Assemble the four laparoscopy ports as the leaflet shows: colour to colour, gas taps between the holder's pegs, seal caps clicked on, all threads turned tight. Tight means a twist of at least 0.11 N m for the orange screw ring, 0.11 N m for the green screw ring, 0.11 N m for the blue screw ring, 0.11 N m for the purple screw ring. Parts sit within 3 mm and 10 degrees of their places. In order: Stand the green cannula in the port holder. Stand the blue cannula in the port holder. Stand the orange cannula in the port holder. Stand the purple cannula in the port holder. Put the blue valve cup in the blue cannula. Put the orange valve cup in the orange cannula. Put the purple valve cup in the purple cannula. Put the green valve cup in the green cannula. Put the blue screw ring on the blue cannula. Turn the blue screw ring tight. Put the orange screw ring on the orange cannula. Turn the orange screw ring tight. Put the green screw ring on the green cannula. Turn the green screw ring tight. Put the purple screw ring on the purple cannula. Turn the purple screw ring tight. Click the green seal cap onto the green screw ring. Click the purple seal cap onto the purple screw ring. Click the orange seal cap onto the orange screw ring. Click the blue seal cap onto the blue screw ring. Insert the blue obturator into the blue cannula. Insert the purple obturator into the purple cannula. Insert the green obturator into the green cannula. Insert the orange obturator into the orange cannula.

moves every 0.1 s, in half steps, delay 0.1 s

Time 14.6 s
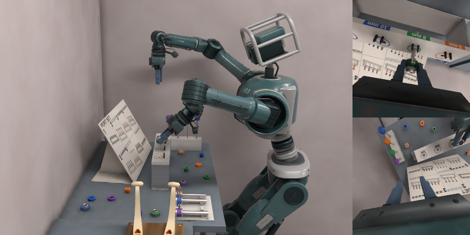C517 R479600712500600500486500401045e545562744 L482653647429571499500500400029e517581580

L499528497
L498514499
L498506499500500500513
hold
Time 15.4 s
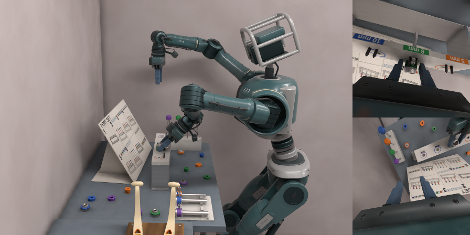C517 R479600712500600500486500401045e545562744 L482660647429571500500500400042e515586581

L501472498501500498500
L504446495501500487500
L510430485500500474500
L521452446500500457500
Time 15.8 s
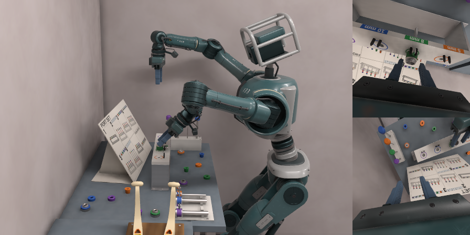C517 R479600712500600500486500401045e545562744 L482652646434575500500500400042e517582578

L532488407499500442494
L539512386501500434500
L541520385501500434500
L541522385501500434500
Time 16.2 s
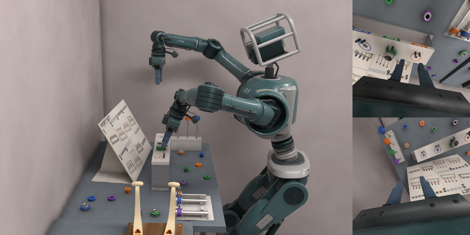C517 R479600712500600500486500401045e545562744 L489650626470595500500500400036e528580560

L543522381499500433500e542530443
L543522381499500433500e531528461
L542522383499500433500e519530473
L541534387499500431500e505532487
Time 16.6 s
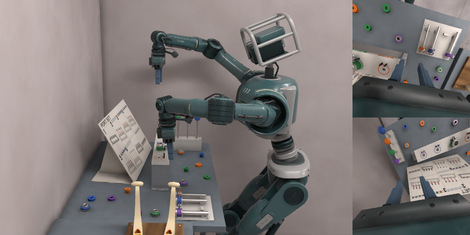C517 R479600712500600500486500401045e545562744 L499654602518598501500501400036e537587547

L537548396499500433500
L530568424497500436500
L521582457497502443500
L512574481498502462500
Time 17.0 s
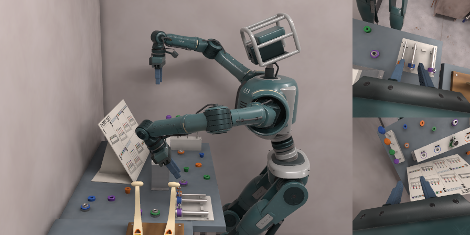C517 R479600712500600500486500401045e545562744 L506665583562579501501501400036e535594547

L505552493498500484500
L501528498
hold
hold
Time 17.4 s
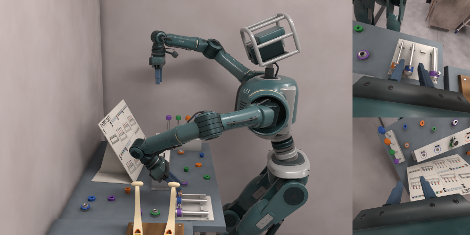C517 R479600712500600500486500401045e545562744 L507675582571570501501500400036e528602553

L500500500
hold
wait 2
L500522500
L501544498e489514513
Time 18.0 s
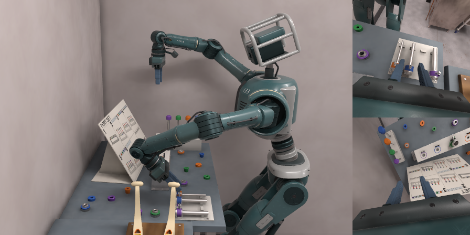C517 R479600712500600500486500401045e545562744 L507675582571571500501500400036e528602553

L501558498e486524514
L498558499e494538510
L500546500e495536507
L501528498
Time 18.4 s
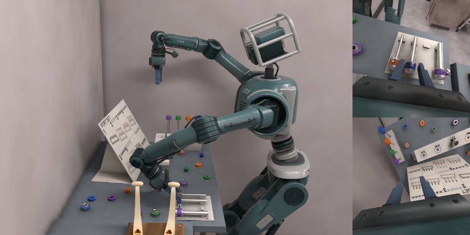C517 R479600712500600500486500401045e545562744 L507686581571570500500500400036e526607555

L500514500
hold
hold
hold
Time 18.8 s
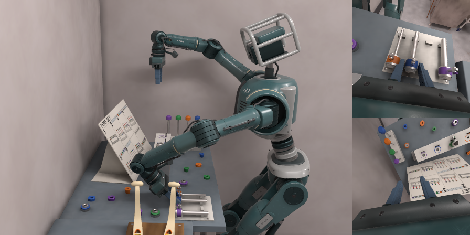C517 R479600712500600500486500401045e545562744 L507690581571571500501500400036e526610556

L500498500500500500483
hold
hold
hold
hold
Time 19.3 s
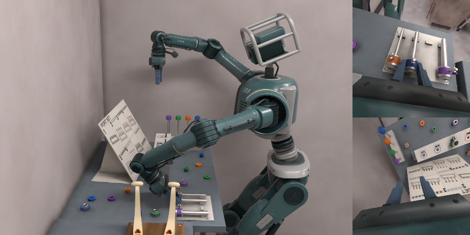C517 R479600712500600500486500401045e545562744 L507689581571571500501500400029e526610556

hold
L500494500
L500484500
L499464502500500504500
L498440506499500513500
L493424528499500523500
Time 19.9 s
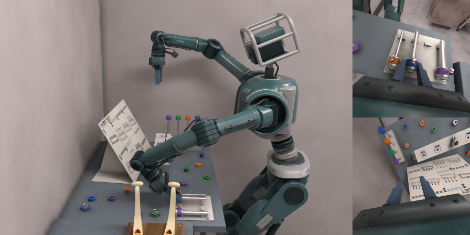C517 R479600712500600500486500401045e545562744 L507686581570571500501500400029e527608554

L489418560500500532500
L485418587500500539500
L481420602500500543500e502448505
L481422607500500543500
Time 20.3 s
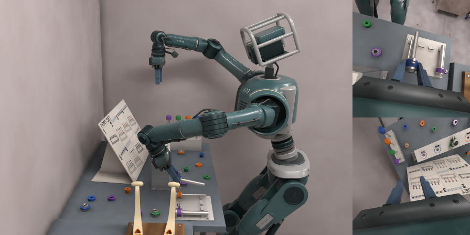C517 R479600712500600500486500401045e545562744 L505669593552586500500500400029e532598549

L481422608500500543500
L481424607500500543500
L481422608502500544500e480444546
L481420608502500544500e480438557
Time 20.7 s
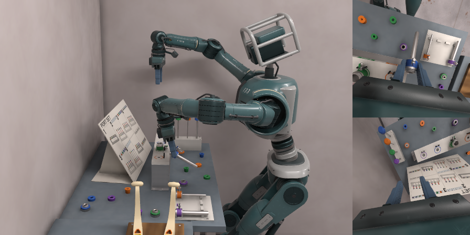C517 R479600712500600500486500401045e545562744 L500653616521598499500499400029e529587554

L479418608501500546500e480436565
L479418608499500545500e481438574
L479418608500500543500e486436583
L479428606500500543500e491440587
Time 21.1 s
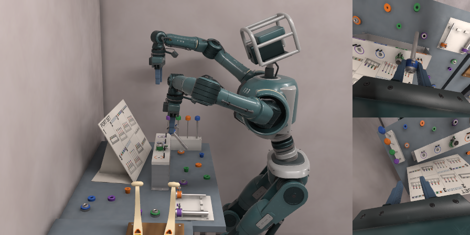C517 R479600712500600500486500401045e545562744 L495635639487599499500499400029e525574568

L482446600501500541500e496450587
L485480576502500533500e496470569
L492520538502500522500
L494536509500500511500
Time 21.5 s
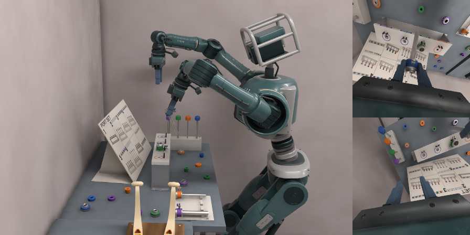C517 R479600712500600500486500401045e545562744 L491624659459591499501500400029e524563586

L498526499
L500510500
L500504500500500500500
hold
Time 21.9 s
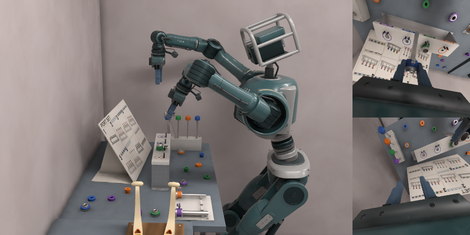C517 R479600712500600500486500401045e545562744 L491629661455589500500500400029e522565588

L501500498
hold
hold
hold
L495496507499500513500
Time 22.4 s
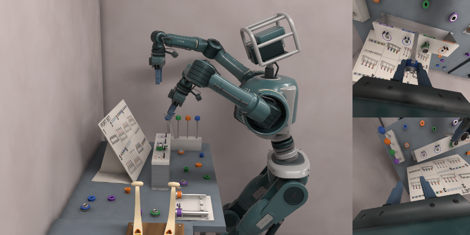C517 R479600712500600500486500401045e545562744 L491629661455589500500500400029e522565588

L490492513501500524500
L486492518499500534500
L483494521500500539500
L473496524500500532500
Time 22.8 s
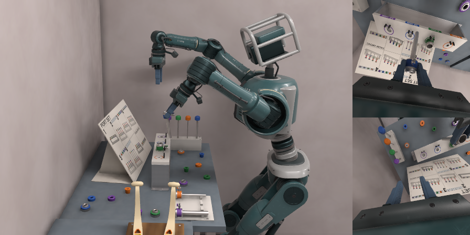C517 R479600712500600500486500401045e545562744 L488628664439579499501500400029e523563591

L465504523501500520500
L470524516
L484542507
L495542502
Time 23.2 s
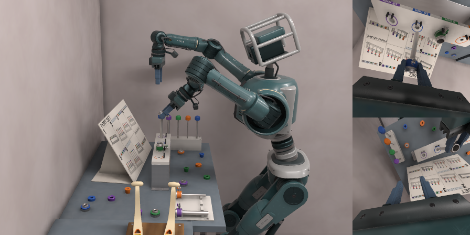C517 R479600712500600500486500401045e545562744 L482631668429571500501500400029e522563598

L500534500
L500524500
L500516500
hold
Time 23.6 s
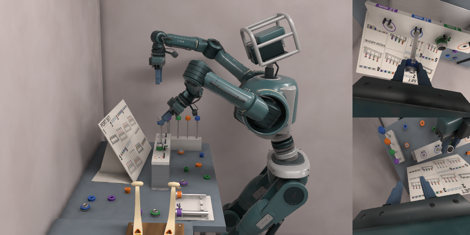C517 R479600712500600500486500401045e545562744 L482638668429571500500501400029e519567600

hold
hold
hold
L501514498
L501532498498500499500
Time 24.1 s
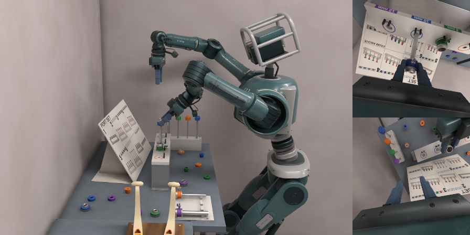C517 R479600712500600500486500401045e545562744 L482638668429571500500501400029e519567600

L500558500
L500576500e483534526
L499574497
L501558498
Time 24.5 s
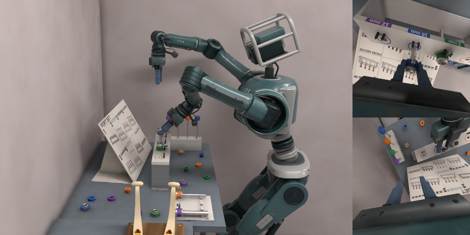C517 R479600712500600500486500401045e545562744 L482652668430571500500500400029e516573603

L499542497
L499528497
L499514497
L499506497499500502513
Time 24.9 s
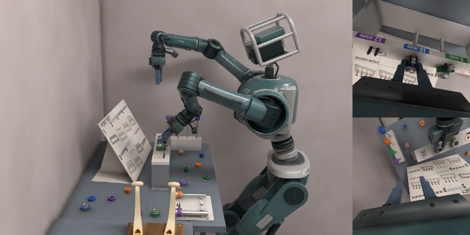C517 R479600712500600500486500401045e545562744 L482660668429571500500500400029e514578606

hold
L498502499
hold
L500496500
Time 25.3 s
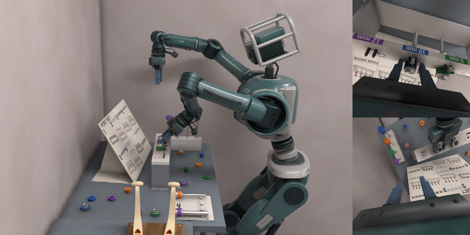C517 R479600712500600500486500401045e545562744 L482660668429570500500500400042e514579606

L500486500
L500470500501500498500
L505444493501500487500
L511428478500500474500
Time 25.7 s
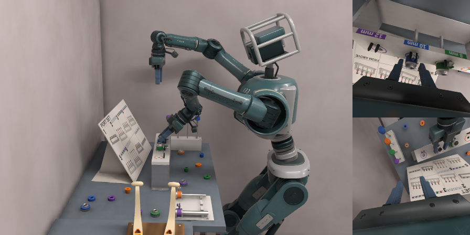C517 R479600712500600500486500401045e545562744 L482656668430572500500500400042e514577605

L522454438500500457500
L532490399501500442494
L537514375502500434500
L540522367501500432500
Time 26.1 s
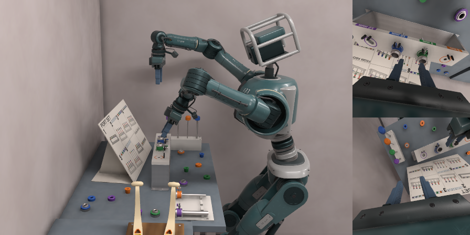C517 R479600712500600500486500401045e545562744 L487648652458591500500500400036e519572586

L541524370499500433500
L542522368499500433500e539540408
L542520366499500433500e537540424
L540520365499500433500e530542441
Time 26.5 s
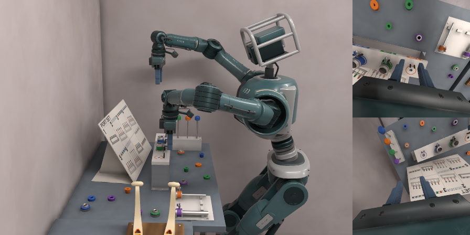C517 R479600712500600500486500401045e545562744 L496653624506600501500501400036e527580561

L539528369499500433500e521544457
L538542377499500433500e507546477
L531566407497500436500
L522584440497500443500
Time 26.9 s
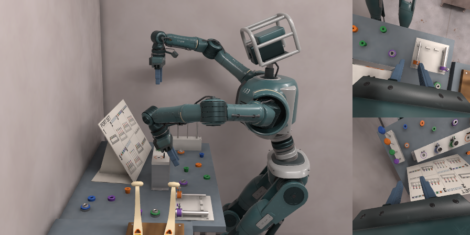C517 R479600712500600500486500401045e545562744 L504660598552586502500502400036e531590551

L513578473498502462500
L506560490498502482500
L501532496498500495500
L500514500
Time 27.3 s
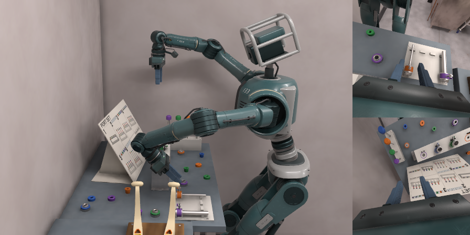C517 R479600712500600500486500401045e545562744 L507674593571571501500501400036e525600557

hold
hold
hold
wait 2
L501522498
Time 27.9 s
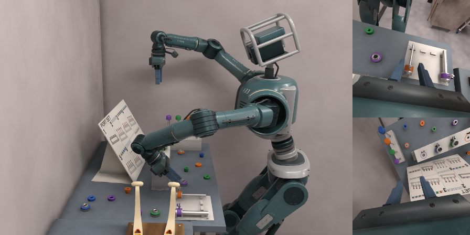C517 R479600712500600500486500401045e545562744 L507675593571571500500500400036e525601557

L501544498e491516512
L501558498e488526515
L498558499e494542510
L500546500
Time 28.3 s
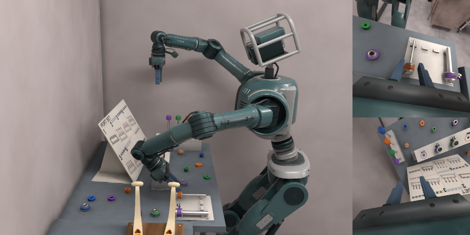C517 R479600712500600500486500401045e545562744 L507683592571571500500500400036e523605559

L500532500
hold
L500504500
hold
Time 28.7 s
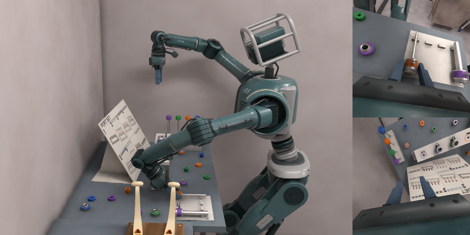C517 R479600712500600500486500401045e545562744 L507690592571571500500500400036e522610560

hold
L500500500500500500483
hold
hold
hold
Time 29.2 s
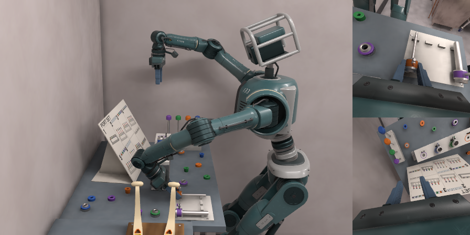C517 R479600712500600500486500401045e545562744 L507690592571571500500500400029e523610560

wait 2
L500494500
L500484500
L499466502500500506500
L497444503500500515500
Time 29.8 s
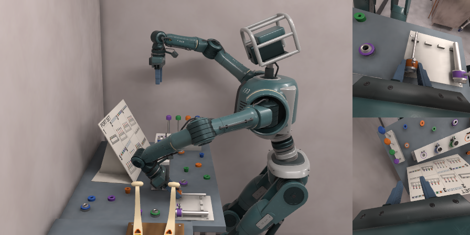C517 R479600712500600500486500401045e545562744 L507688592571571500500500400028e523609560

L492422510501500530500
L484402524500500548500
L478390539499500558500
L475386548500500560500e542438469
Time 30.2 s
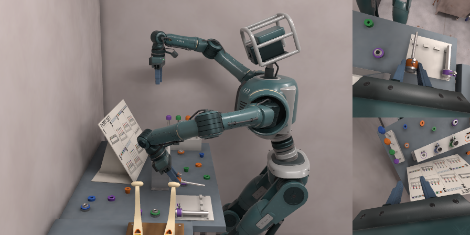C517 R479600712500600500486500401045e545562744 L505673595553585500500500400028e530599551

L471384551501500563500e536444480
L470380553500500565500e531448487
L470378553500500565500e523450496
L470378553501500563500e517450505
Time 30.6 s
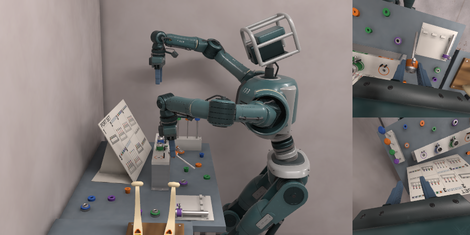C517 R479600712500600500486500401045e545562744 L498648606507600500500500400028e538587546

L472398549501500558500
L474434544500500554500
L481476531501500541500
L490512513500500522500
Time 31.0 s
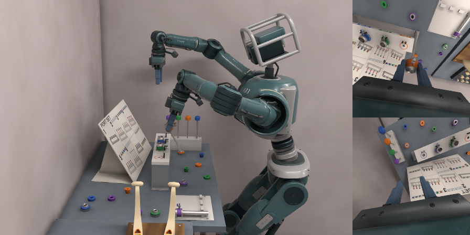C517 R479600712500600500486500401045e545562744 L492626616464593500500500400028e541578547

L497524501
L500516500
hold
hold
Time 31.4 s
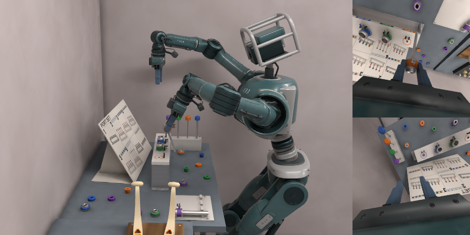C517 R479600712500600500486500401045e545562744 L491629618455589500501500400028e540579547

hold
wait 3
L496498505499500513500
L489494511501500524500
L484494517499500534500
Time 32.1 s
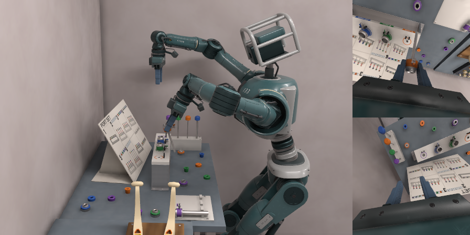C517 R479600712500600500486500401045e545562744 L491629618452588499500500400028e540579547

L481496520500500539500
L473498524501502530500e484494517
L466504521502500518500e481494520
L471522514501500509500
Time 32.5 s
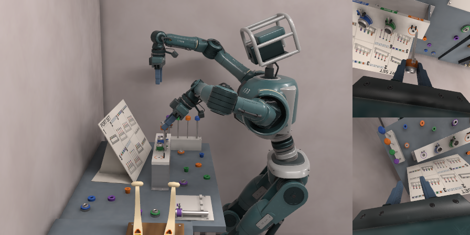C517 R479600712500600500486500401045e545562744 L486628623432573500500500400028e538578550

L482544508
L492544503
L498534499
L500524500
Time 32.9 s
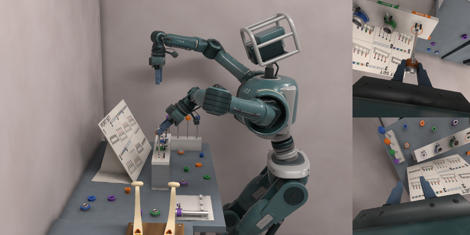C517 R479600712500600500486500401045e545562744 L482635625429571500500500400028e534581553

L500516500
hold
L501502498
hold
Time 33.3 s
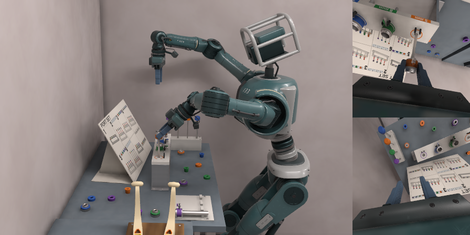C517 R479600712500600500486500401045e545562744 L482638625429571500500500400028e533582553

hold
hold
hold
L500514500
L500532500
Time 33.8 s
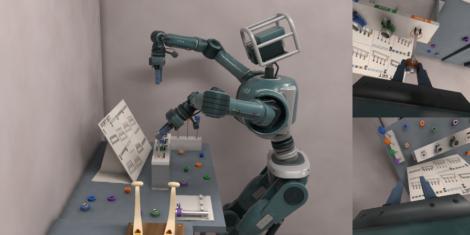C517 R479600712500600500486500401045e545562744 L482639625429571501500501400028e533583552

L500558500
L501576498498500499500e479528515
L501574498
L501560498
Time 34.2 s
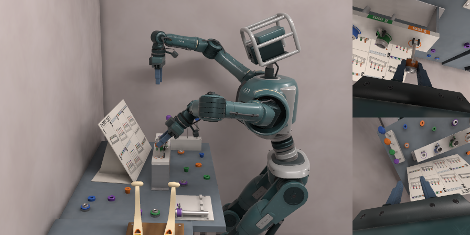C517 R479600712500600500486500401045e545562744 L482650625429571501500501400029e530587554

L501544498
L499530497
L499514497
L500508496498498499513
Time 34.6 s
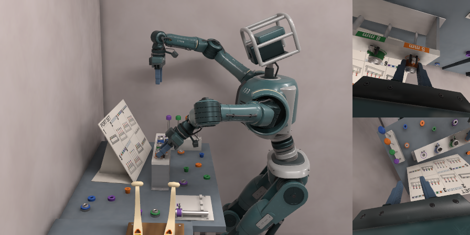C517 R479600712500600500486500401045e545562744 L482659625429571501500501400029e527592556

hold
L499502497500500500500
L498500499
L498498499
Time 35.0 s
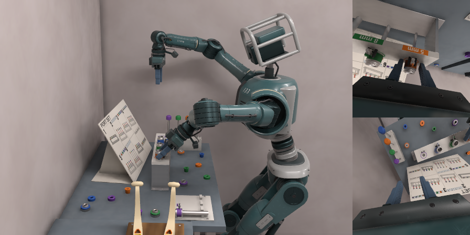C517 R479600712500600500486500401045e545562744 L482660625429571500500500400041e527592556

L500488500
L500472500501500498500
L504446495500500489500
L508432484499500476500
